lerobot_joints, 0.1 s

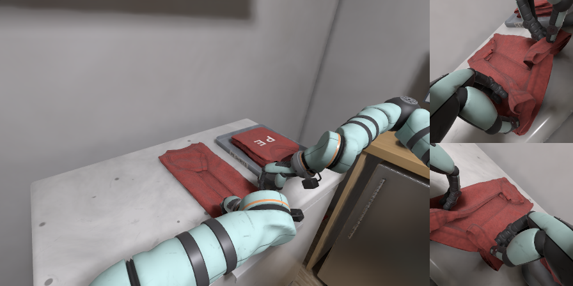R joints 109 62 -78 130 85 -88 121, 497 -52 47, 3 16 -99, 99 14 5, 0, tips 15 37 102, 17 50 106, 5 48 105. L joints 93 61 -67 136 78 -98 123, 486 66 20, 8 -16 -98, -98 14 -11, 33, tips 12 -16 105, 18 -62 105, 3 -63 106. Torso joints 118. Base. Camera 257 325 447, 67 -53 -51, -60 -80 5
{"right_j1.pos": 109.0, "right_j2.pos": 61.7, "right_j3.pos": -77.5, "right_j4.pos": 130.3, "right_j5.pos": 84.7, "right_j6.pos": -87.8, "right_j7.pos": 120.9, "right_grip.pos": 0, "right_thumb_x.pos": 14.9, "right_thumb_y.pos": 37.4, "right_thumb_z.pos": 102.4, "right_index_x.pos": 17.3, "right_index_y.pos": 50.2, "right_index_z.pos": 105.8, "right_middle_x.pos": 5.0, "right_middle_y.pos": 47.8, "right_middle_z.pos": 105.4, "left_j1.pos": 92.8, "left_j2.pos": 60.8, "left_j3.pos": -66.5, "left_j4.pos": 135.8, "left_j5.pos": 77.9, "left_j6.pos": -98.3, "left_j7.pos": 122.9, "left_grip.pos": 41, "left_thumb_x.pos": 12.2, "left_thumb_y.pos": -16.2, "left_thumb_z.pos": 104.6, "left_index_x.pos": 17.7, "left_index_y.pos": -61.9, "left_index_z.pos": 105.4, "left_middle_x.pos": 3.5, "left_middle_y.pos": -62.5, "left_middle_z.pos": 105.7, "t1.pos": 118.4, "forward.pos": 0.0, "left.pos": 0.0, "turn_left.pos": 0.0}

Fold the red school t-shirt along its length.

{"right_j1.pos": 109.0, "right_j2.pos": 61.7, "right_j3.pos": -77.5, "right_j4.pos": 130.3, "right_j5.pos": 84.7, "right_j6.pos": -87.8, "right_j7.pos": 120.9, "right_grip.pos": 0, "right_thumb_x.pos": 18.2, "right_thumb_y.pos": 66.5, "right_thumb_z.pos": 84.1, "right_index_x.pos": 16.3, "right_index_y.pos": 24.3, "right_index_z.pos": 92.6, "right_middle_x.pos": 4.3, "right_middle_y.pos": 35.8, "right_middle_z.pos": 98.8, "left_j1.pos": 92.6, "left_j2.pos": 60.6, "left_j3.pos": -66.7, "left_j4.pos": 135.7, "left_j5.pos": 77.5, "left_j6.pos": -98.3, "left_j7.pos": 122.9, "left_grip.pos": 42, "left_thumb_x.pos": 12.4, "left_thumb_y.pos": -16.3, "left_thumb_z.pos": 104.7, "left_index_x.pos": 17.7, "left_index_y.pos": -62.0, "left_index_z.pos": 105.4, "left_middle_x.pos": 3.5, "left_middle_y.pos": -62.6, "left_middle_z.pos": 105.6, "t1.pos": 118.4, "forward.pos": 0.1, "left.pos": 0.1, "turn_left.pos": 0.0}
